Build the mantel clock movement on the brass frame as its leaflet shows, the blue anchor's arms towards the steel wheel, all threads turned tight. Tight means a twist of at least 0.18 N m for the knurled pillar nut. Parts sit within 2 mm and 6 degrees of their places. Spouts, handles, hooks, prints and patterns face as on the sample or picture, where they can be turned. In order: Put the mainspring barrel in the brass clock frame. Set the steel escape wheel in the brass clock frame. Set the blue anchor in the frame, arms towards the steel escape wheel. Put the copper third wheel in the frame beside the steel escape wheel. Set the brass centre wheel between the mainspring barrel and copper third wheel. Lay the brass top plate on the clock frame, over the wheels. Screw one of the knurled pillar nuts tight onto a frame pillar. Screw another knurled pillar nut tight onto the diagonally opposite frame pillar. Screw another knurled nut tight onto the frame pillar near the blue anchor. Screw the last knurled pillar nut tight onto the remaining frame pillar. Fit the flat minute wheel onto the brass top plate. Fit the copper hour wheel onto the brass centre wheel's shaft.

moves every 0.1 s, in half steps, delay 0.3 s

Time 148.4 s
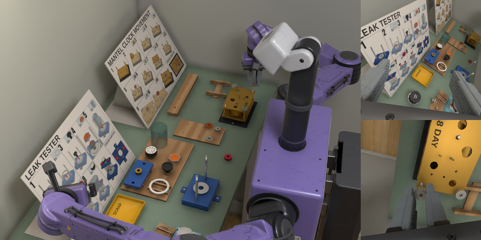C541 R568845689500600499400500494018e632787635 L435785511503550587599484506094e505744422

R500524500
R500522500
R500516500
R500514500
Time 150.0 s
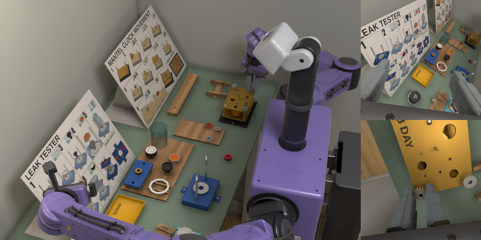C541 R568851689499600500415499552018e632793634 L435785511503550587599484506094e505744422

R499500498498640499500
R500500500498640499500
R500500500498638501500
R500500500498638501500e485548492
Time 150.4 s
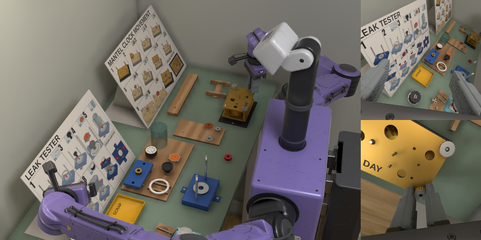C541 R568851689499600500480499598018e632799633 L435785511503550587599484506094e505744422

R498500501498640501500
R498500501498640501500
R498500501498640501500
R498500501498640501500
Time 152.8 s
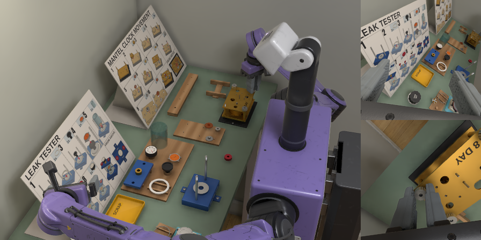C541 R568851689500600500418500443018e622821629 L435785511503550587599484506094e505744422

hold
hold
R500500500500492500500
R501500502500454500500
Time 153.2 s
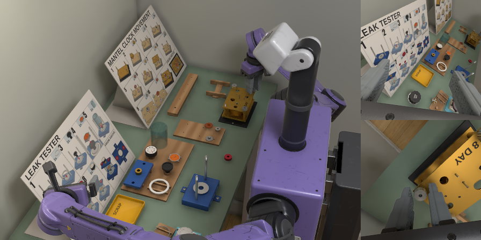C541 R568852689500600500418499443026e622821630 L435785511503550587599484506094e505744422

R500500500502412501500
R500500500502378501500
R500498500502364501500
R502498499500362500500
R502498499500360500500
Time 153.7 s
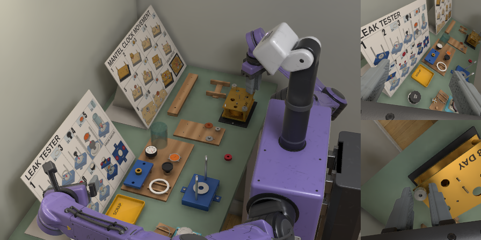C541 R568852689499600500439500421026e625817630 L434785511503550587599484506094e505744422

R500500500500362500500
R500500500501360502500
R500500500501362502500
R500500500501362502500
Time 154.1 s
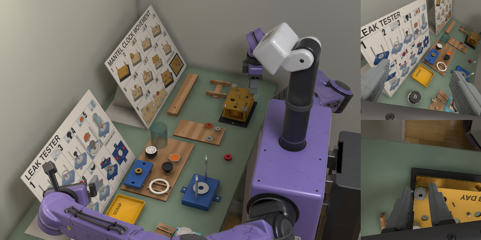C541 R568851689500600500505500400026e627812631 L435785511503550587599484506094e505744422

R500498500502362501500
R500498500502360501500
R500498500502360499500
R500498500502360499500
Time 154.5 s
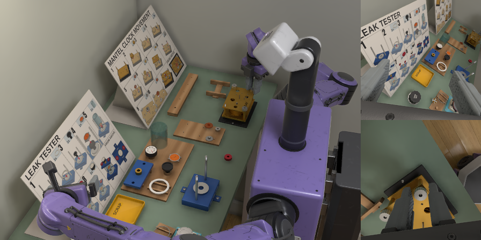C541 R568852689499600499582500443026e631803633 L435785511503550587599484506094e505744422

R500500500500362500500
R500500500501362502500
R500500500501362502500
R500500500501360502500
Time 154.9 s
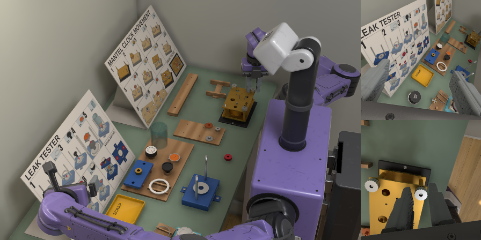C541 R568851689500600500599500512026e632797634 L435785511503550587599484506094e505744422

R500498500500360500500
R500500500500360500500
R500498500500360500500
R502500499501360502500
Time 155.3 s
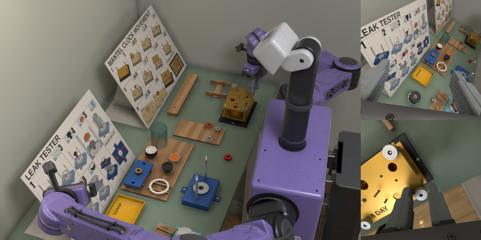C541 R568851689499600500559500581026e632791635 L435785511503550587599484506094e505744422

R502498499501362502500
R500500500501362502500
R500500500502362499500
R500500500502360499500
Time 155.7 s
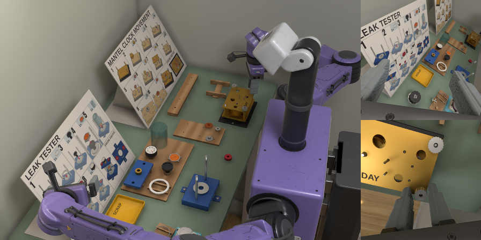C541 R568851689500600500481500598026e632786636 L434785511503550587599484506094e505744422

R500500500500360500500
R500498500500368500500
R500498500500406500500
R500500500500450500500
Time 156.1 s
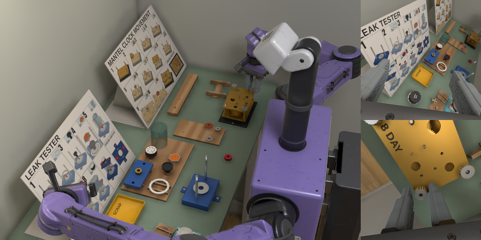C541 R568851689500600500416500554026e632782636 L435785511503550587599484506094e505744422

hold
hold
hold
R500500500500500500474
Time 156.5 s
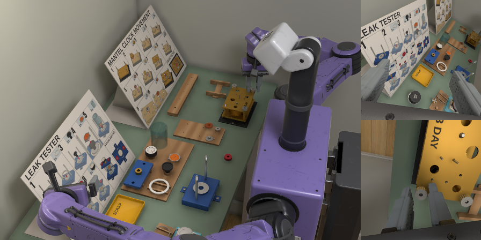C541 R568851689500600500400500496026e631779636 L435785511503550587599484506094e505744422

hold
hold
hold
R500498500500508500500
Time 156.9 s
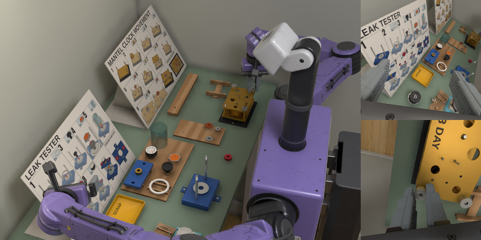C541 R568851689500600500400500494018e631779637 L435785511503550587599484506094e505744422

R500500500500546500500
R500500500500590500500
R500500500500624500500
R500500500500636500500
R500500500500638500500e503518497
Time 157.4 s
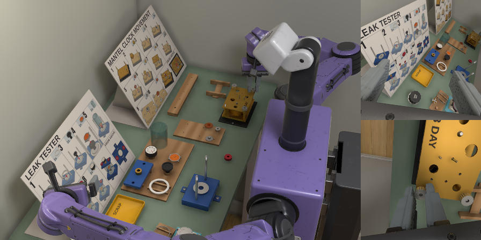C541 R568851689500600500401500516018e632780636 L435785511503550587599484506094e505744422

R500500500500638500500
R500500500500640500500
R500500500498640501500
R500500500498640501500
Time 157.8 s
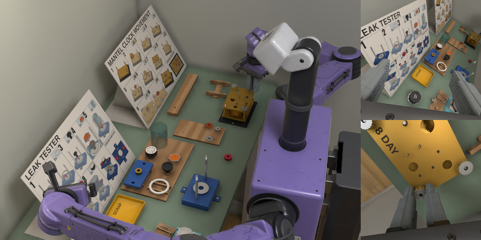C541 R568851689500600500442500582018e632783636 L435785511503550587599484506094e505745422

R500500500498640501500
R500500500498640501500
R500500500498640501500
R500500500498638501500
